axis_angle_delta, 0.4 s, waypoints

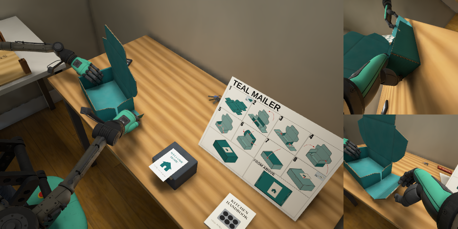R 499 -194 94, 2 47 -88, 94 29 18, 31, tips 16 25 123, 21 71 125, 4 70 123, -12 78 122, -28 80 109. L 546 188 20, 48 -27 -83, -5 94 -34, 3, tips 8 -44 122, 20 -60 123, 5 -65 123, -12 -70 121, -28 -82 109. Base. Camera 277 -841 848, 40 56 -73, 82 -57 0

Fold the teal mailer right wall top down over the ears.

right position: 0.8 3.1 1.5; rotation: 0.12 -0.49 0.87 24.6; gripper: 4.9; thumb: 0.0 -0.8 0.1; index: -0.1 1.0 0.0; middle: 0.1 1.3 0.3; ring: 0.0 0.0 0.0; little: 0.0 0.0 0.0
left position: 0.1 -0.2 -0.1; rotation: -0.86 -0.43 -0.29 1.6; gripper: 0.0; thumb: 0.8 -3.3 -1.9; index: 0.0 1.2 -0.4; middle: 0.0 0.5 -0.2; ring: 0.0 0.5 -0.1; little: -0.1 0.4 0.1
base: 0.0 0.0 0.0
